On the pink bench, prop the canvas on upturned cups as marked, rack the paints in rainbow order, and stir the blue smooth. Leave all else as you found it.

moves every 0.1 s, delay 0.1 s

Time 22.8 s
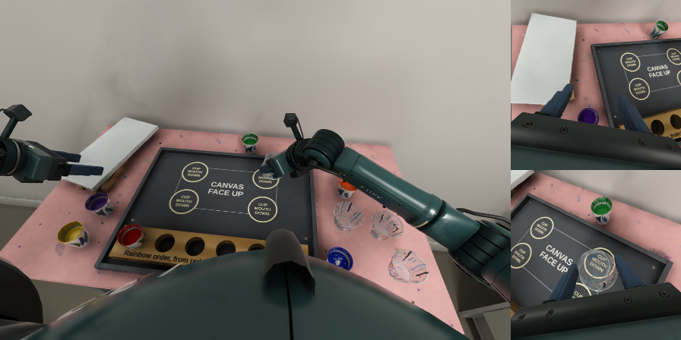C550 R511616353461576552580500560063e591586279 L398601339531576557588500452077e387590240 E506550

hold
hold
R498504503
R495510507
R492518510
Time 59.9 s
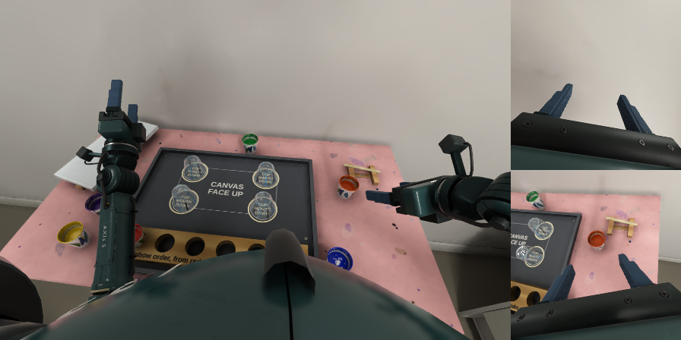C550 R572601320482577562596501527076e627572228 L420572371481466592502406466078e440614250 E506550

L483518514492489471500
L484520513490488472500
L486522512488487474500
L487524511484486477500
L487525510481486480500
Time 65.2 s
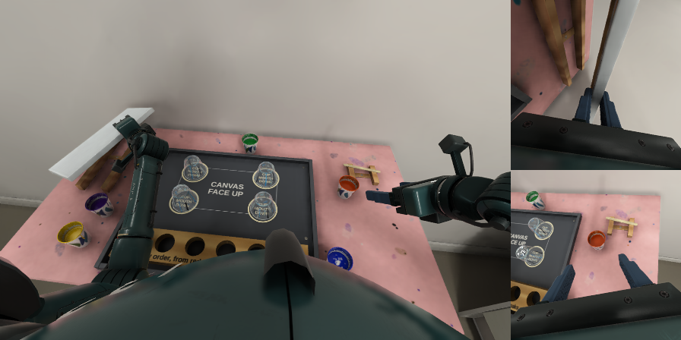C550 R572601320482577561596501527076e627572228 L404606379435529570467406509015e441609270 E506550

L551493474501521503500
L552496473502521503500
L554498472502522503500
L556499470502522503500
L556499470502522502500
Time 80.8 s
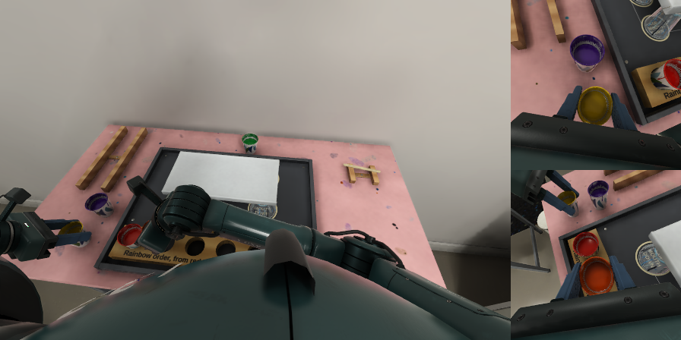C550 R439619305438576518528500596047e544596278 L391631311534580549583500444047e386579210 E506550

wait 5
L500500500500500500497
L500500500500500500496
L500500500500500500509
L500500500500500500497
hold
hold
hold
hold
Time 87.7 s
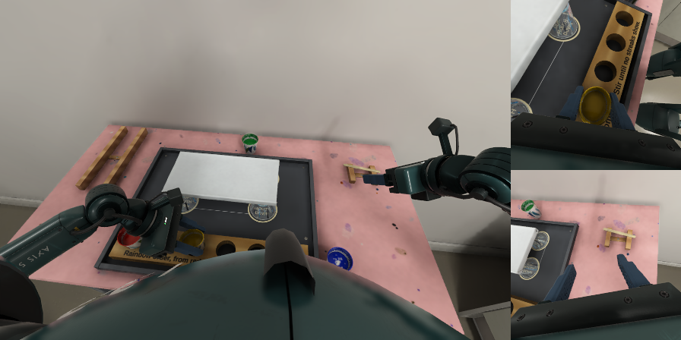C550 R573601331483577562596500527072e628569238 L468629302560580503506500400043e383585246 E506550

L500504500500500500521
hold
hold
hold
hold
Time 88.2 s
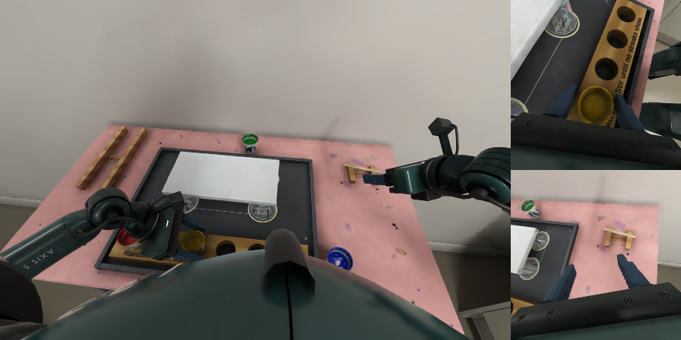C550 R573601331483577562596500527072e628569238 L468630302560580503506500400064e383585246 E506550

hold
L499493500
L498485501
L498474506500499500500
L500466513500498500500
L506469527500495499500
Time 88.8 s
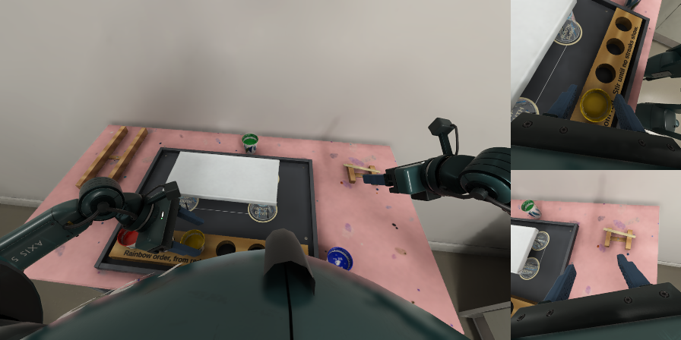C550 R573601331483577562596500527072e628569238 L468621304559580504507500400064e382583248 E506550

L513477540500492498500
L518485551501491497500
L521491558502490498500e534521538
L521496558501489498500
L520498556501489498500
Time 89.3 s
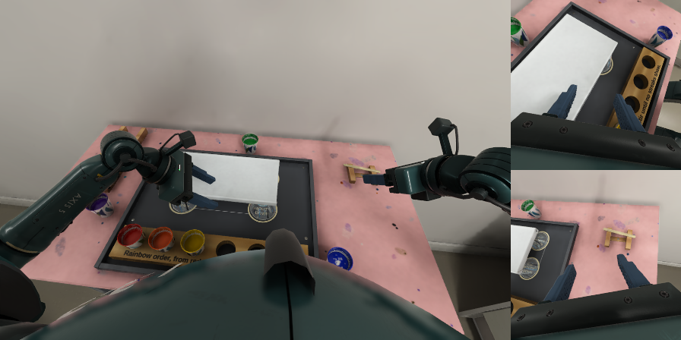C550 R573601331483577562596500527072e628569238 L476611329561578515523500403064e393590265 E506550

L519500556502489498500
L519501556502489497500
L520501558501489497500
L520502560502489498500e539498531
L520505558502489498500
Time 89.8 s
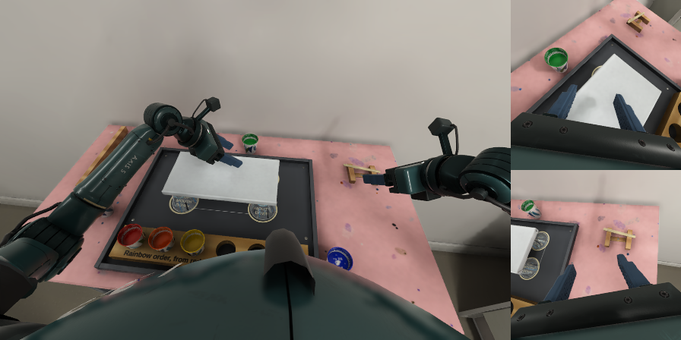C550 R573601331483577562596500527072e628569238 L488611364560574529544500410064e416592287 E506550

L519508555502489498500
L516514552502489498500
L514518547502490498500
L510516532501493499500
L505511518501496500500
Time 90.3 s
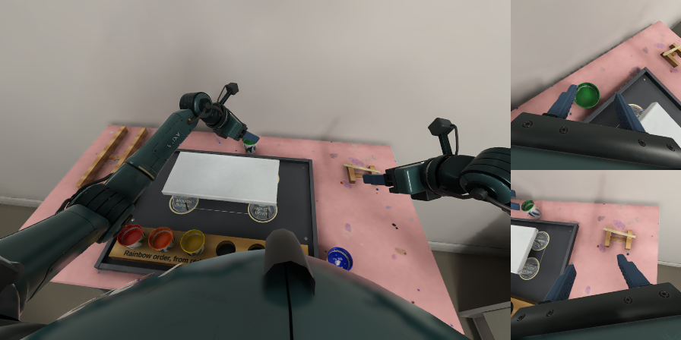C550 R573601331483577562596500527072e628569238 L497617389557571540558499419064e434587299 E506550

R500500500 L501507507
hold
hold
hold
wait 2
L502506502500500500497
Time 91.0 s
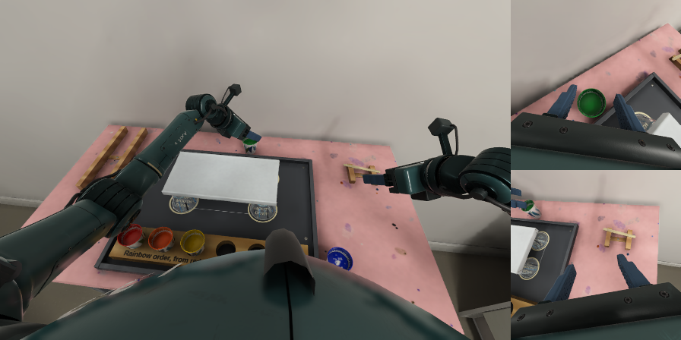C550 R573601331483577562596500527072e628569238 L497619391556571542560500420064e435586300 E506550

L504512504500500499496
L505519505
L504523505500499500497
L503520503
L501514501501500500497
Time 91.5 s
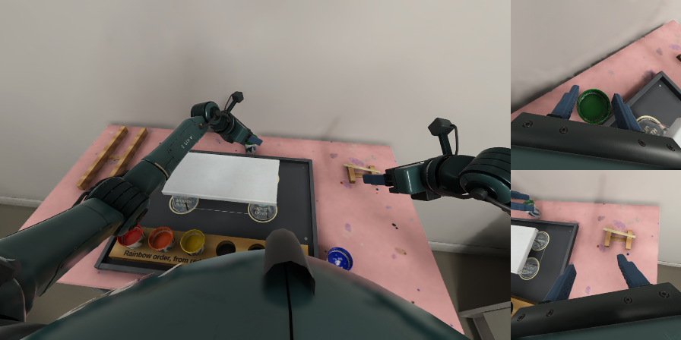C550 R573601331483577562596500527072e628569238 L500628393557571542560499420057e440586301 E506550

L500507500
L500503500500500500497
hold
hold
hold
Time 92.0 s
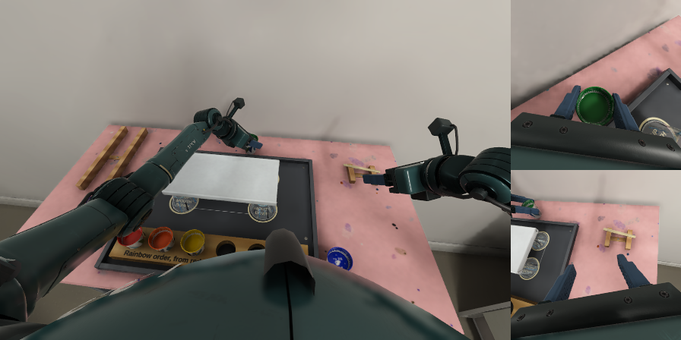C550 R573601331483577562596500527072e628569238 L500630394557571542560500420052e441586301 E506550

L500500500500500500497
L500500500500500500496
hold
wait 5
L500500500500500500497
L500500500500500500496
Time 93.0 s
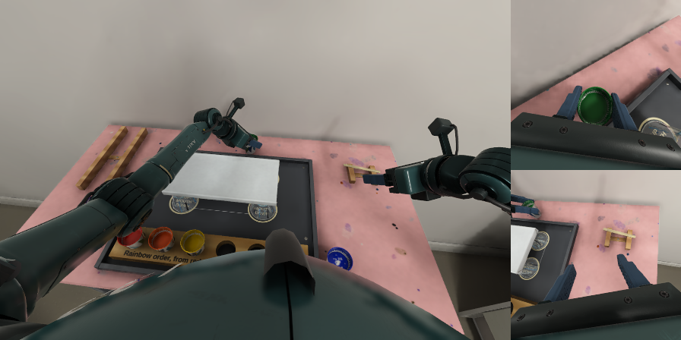C550 R573601331483577562596500527072e628569238 L500630394557571543560500420048e440587301 E506550

L500500500500500500509
L500500500500500500497
hold
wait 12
R496503495500496499497 L500494500
R491506488499490499496 L500485500
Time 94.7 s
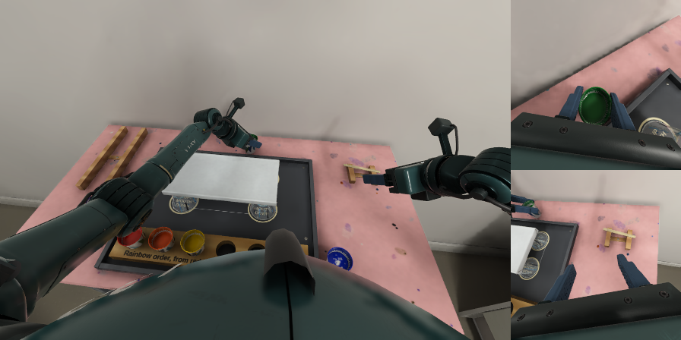C550 R573601331482577562596500528072e628569237 L500630394557571542560500420044e440586301 E506550

R485509480499483499500 L500473500e495498502
R481512474498477498497 L499465497e493498502
R478515469498473498500 L498463488500502500500e487500499
R477515466498471499500 L497466477500505500500e481504494
R477515466498472499500 L495473462499507500500e475510487
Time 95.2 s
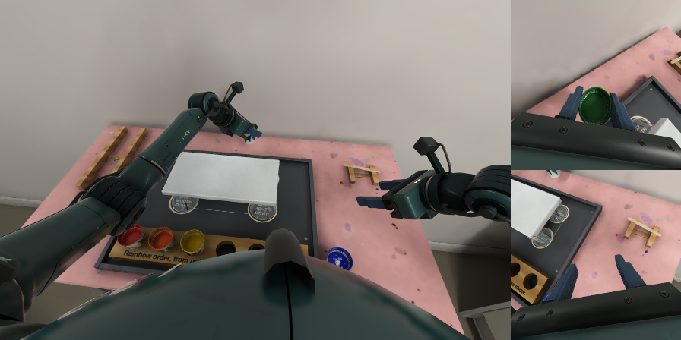C550 R565607320465579551581498558065e631563233 L499615391557571542559500419044e436586300 E506550

R478515467498473498500 L494480450499509500500
R478515466498471498500 L493488445500510499500
R478515465498470498500 L493494444500511499500
R480515467498473498500 L494498444499511500500
R483513471499476498500 L494499445499510500500e476511473
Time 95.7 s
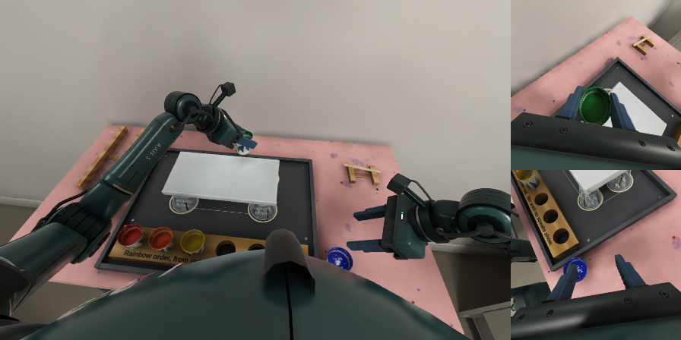C550 R551616299446582520534499594065e631563233 L495605362564571531544500410044e417593287 E506550

R487509479499482499500 L493500444499510500500e477510471
R492505487499489499500 L493501444499511499500
R497503493499495500500 L493501444500511499500
L492502444500511500500
R500500500500500500500 L492503442499511500500
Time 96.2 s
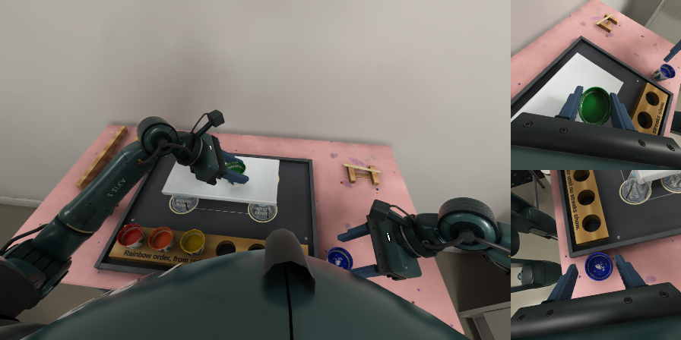C550 R546620290444583506511500599065e630566234 L492605331568571519526500403044e403596271 E506550

L492506441499511499500
L493511445500510499500e478497464
L494517453500508500500e483497466
L496522467499506500500
L497523480499504500500
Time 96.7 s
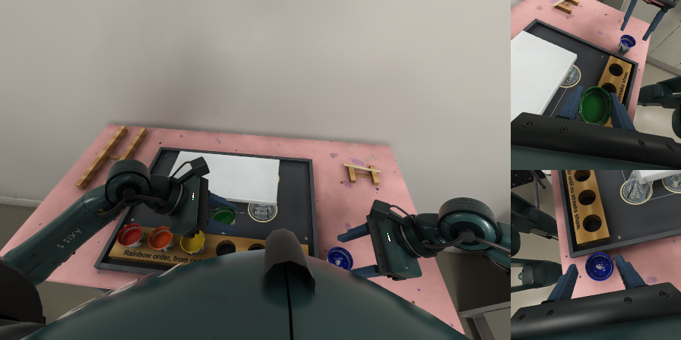C550 R546619290444583506511500599065e630566234 L488610305570571508510501401044e394594256 E506550

L498518491
L499512498
L500506500
hold
hold
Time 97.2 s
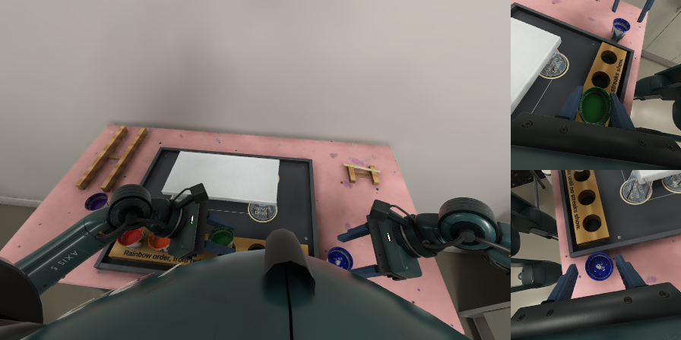C550 R546619290444583506511500599065e630566234 L487619300570571505506500400044e392593250 E506550

R497506501500500500497
R494512502500500500496
R492519502
R493523502500500500497
R495520501
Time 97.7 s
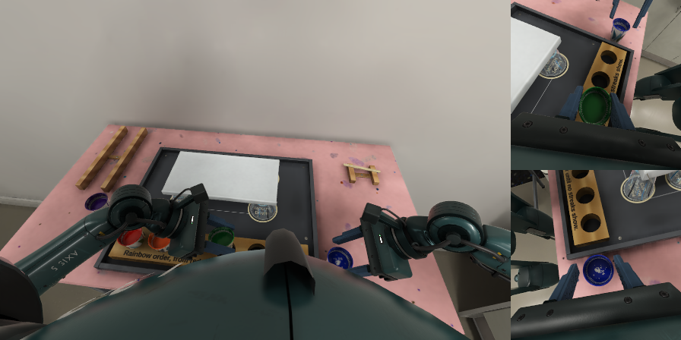C550 R544626291444583506511500599058e627572235 L487619300570571504506500400044e392593250 E506550

R498515500500500499497
hold
R501502501500500500497
hold
hold
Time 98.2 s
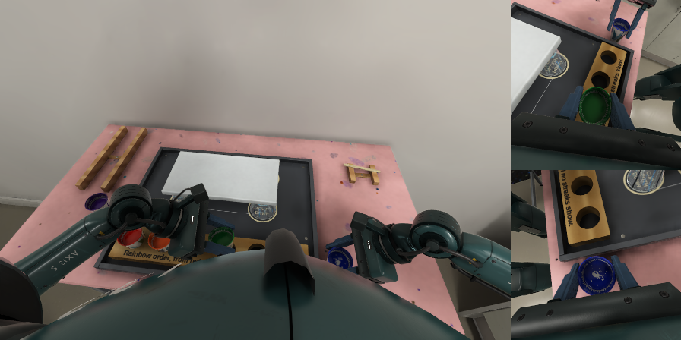C550 R543631292445583506511500599053e625574235 L487618300570571504506500400044e392593250 E506550

hold
R500501500500500500497
R500500500500500500496
R500500500500500500509
R500501500500500500497
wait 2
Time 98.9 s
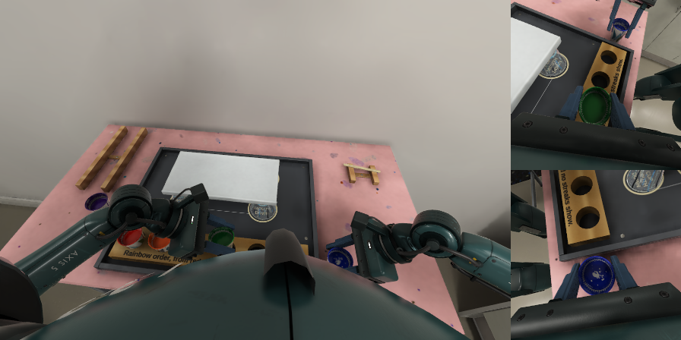C550 R543631292444583506511500599049e625574235 L487619300570571504506500400044e392593250 E506550

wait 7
R500500500500500500497
R500500500500500500496
R500500500500500500509
R500500500500500500497
hold
hold
R500500500500500500496
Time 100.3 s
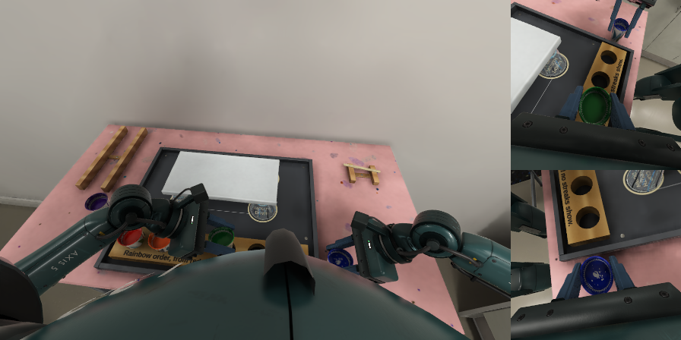C550 R543631292444583506511500599045e625574235 L487618300570571504506500400044e392593250 E506550

R500500500500500500509
R500500500500500500497
R500500500500500500509
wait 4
L501503500
L501507500
L501514500
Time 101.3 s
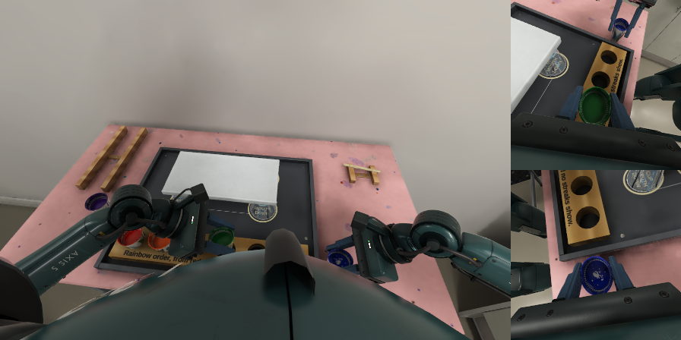C550 R543631292445583506511500599044e625574235 L487619300570571504506500400044e392594250 E506550

L501518500500501499500
L501518500
L500514500
L500509500
L500504500501500500520
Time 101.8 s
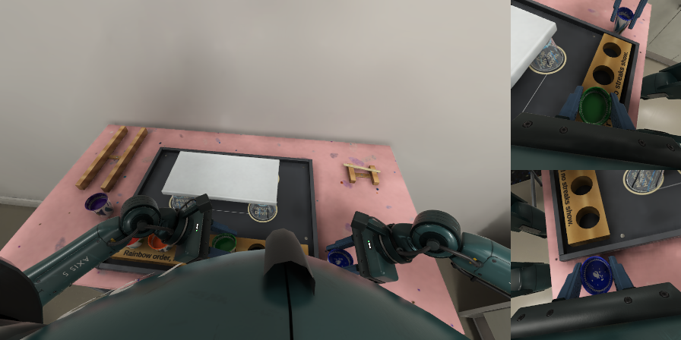C550 R543631292445583506511500599044e625574235 L488628300571570504506500400044e393595247 E506550

hold
hold
hold
hold
hold
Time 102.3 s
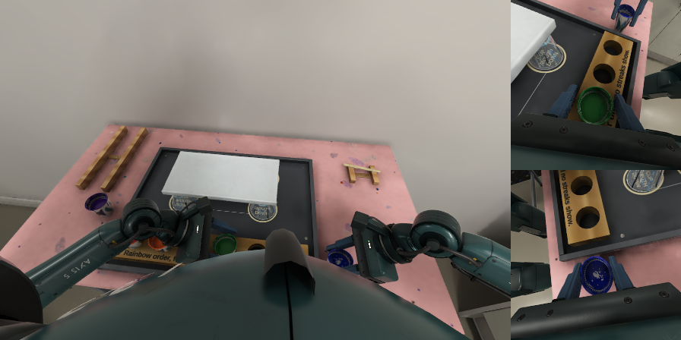C550 R543631292445583506511500599044e625574235 L488628300571570504505500400064e393595247 E506550

R500494500 L499492501
R499485500 L496483501500499500500
R499474500 L487476503499496501500
R497467501 L476474507499492501500
R486469502 L461482513499485501500e475474483
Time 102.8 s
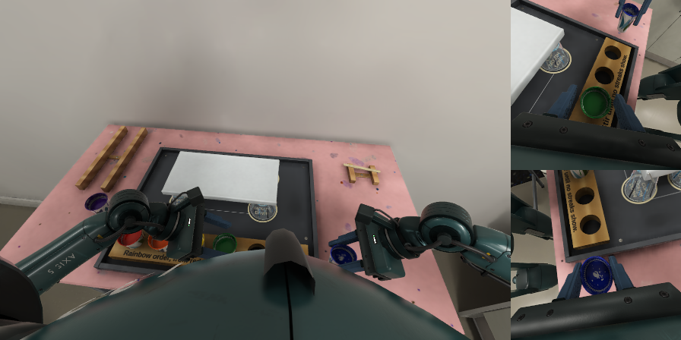C550 R542621292445583506511500599044e627571236 L482619301570571508512500401064e387590247 E506550

R474476503500501500500 L448492519498479501500e473468472
R461487505 L441498522498476502500e475466469
R451494507500501500500 L438500523499474502500e483470468
R445497508500502500500 L435501524499472502500e491478466
R443498507500502500500 L432502524498472503500e500490467
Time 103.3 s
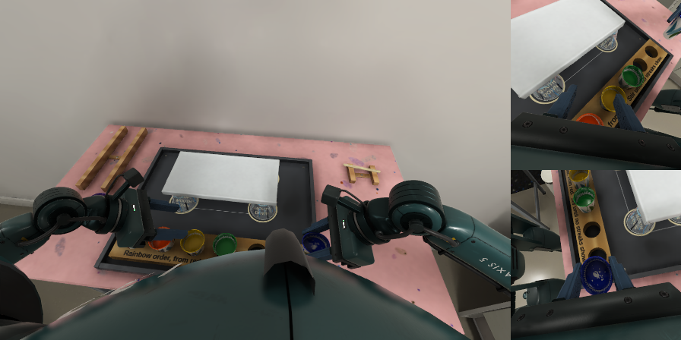C550 R523614294445583507512500599044e617583248 L453616311560573533550498413064e377576234 E506550

R445499507500502500500 L432502523498472503500e505499473
R451501506 L433502523498472502500
R465508504 L435503522498473502500
R479514502 L436504520498474503500
R491514501500501501500 L438505519498475503500
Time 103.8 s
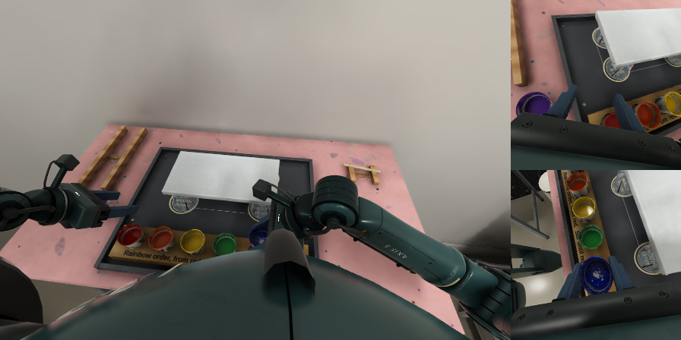C550 R498616297445583508514500599044e594596265 L417617324534577555586498449064e379574221 E506550

R498510500 L444506517499477502500
R501505500 L460505512499484502500
L477504506499490501500
L490502503500495501500
R500500500 L497501501
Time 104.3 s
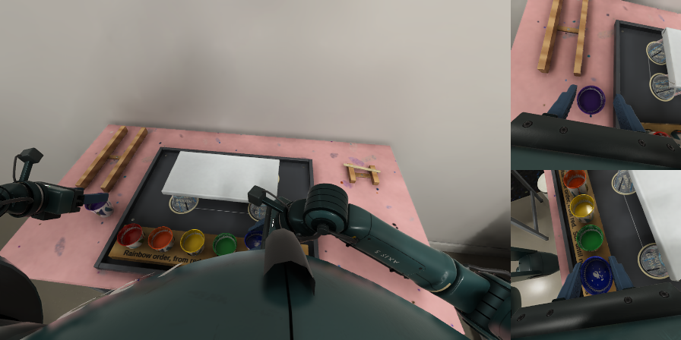C550 R497619297445583508515500599044e592598263 L395619330514578561598499478064e380577222 E506550

hold
hold
L501506502500500500497
L501513505500500500496
L501520506
L502523506500500501497
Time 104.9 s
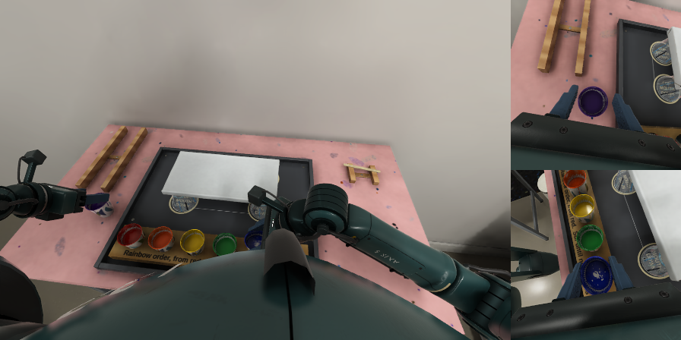C550 R497619297445583508515500599044e592598263 L395623332514578561598500479060e381579224 E506550

L501520503
L500513501500500500497
L500507500
L501502500500500500497
hold
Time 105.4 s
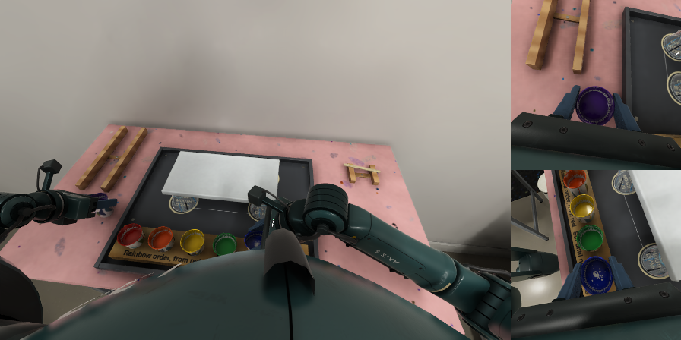C550 R497619297445583508515500599044e592598263 L395631333513578561598500479052e382581225 E506550

L500500500
hold
L500500500500501500497
L500500500500500500496
L500500500500500500500
hold
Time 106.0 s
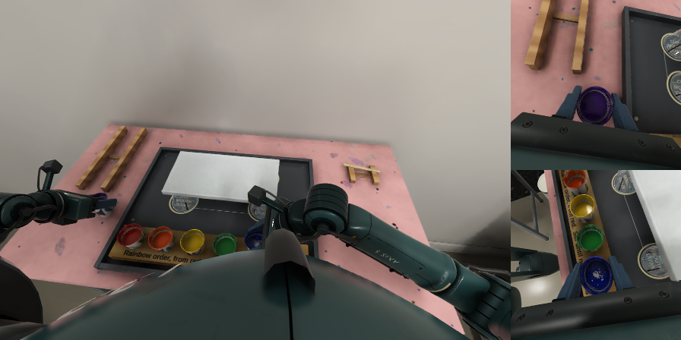C550 R497619297445583508515500599044e592598263 L395631333513578561598500478049e382581225 E506550

hold
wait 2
L500500500500500500497
L500500500500500500496
L500500500500500500509
L500501500500500500497
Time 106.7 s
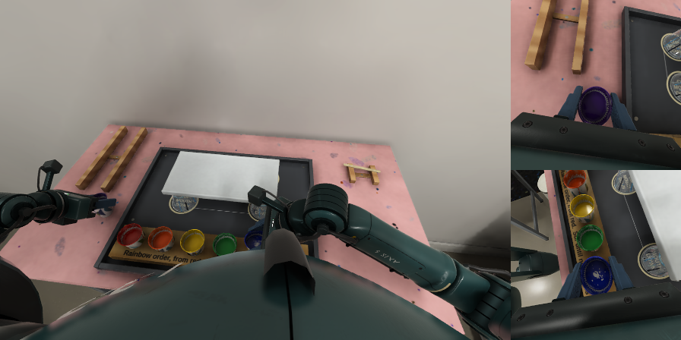C550 R497619297445583508515500599044e592598263 L396631333513578561598500478047e382581225 E506550

hold
hold
hold
hold
hold
R500504500
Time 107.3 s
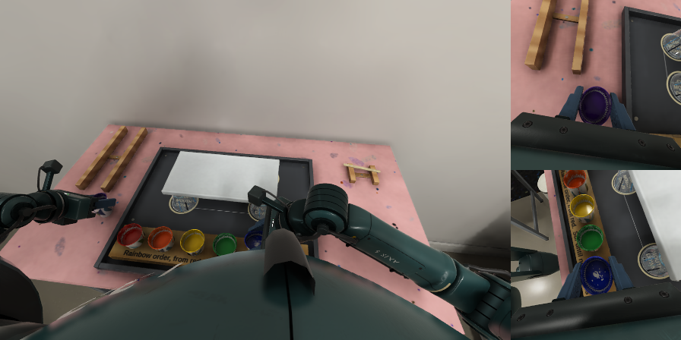C550 R497619297445583508515500599044e592598263 L395631333513578561598500478044e382581225 E506550

R500508499
R500514499
R500518499
R500518500
R500514500501499500500
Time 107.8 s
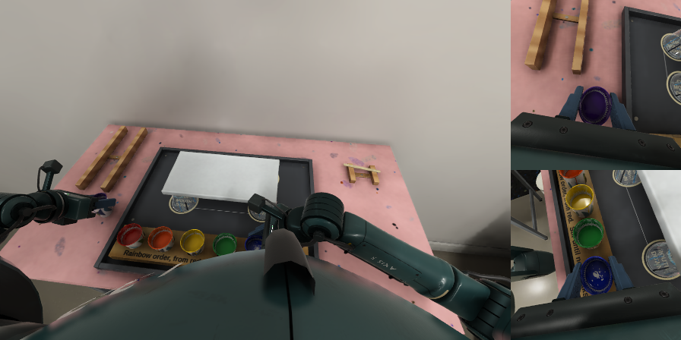C550 R497627297445583508515500599044e593599260 L395631333513578561598500478044e382581225 E506550

R500509500
R500504500500500500520
hold
hold
hold
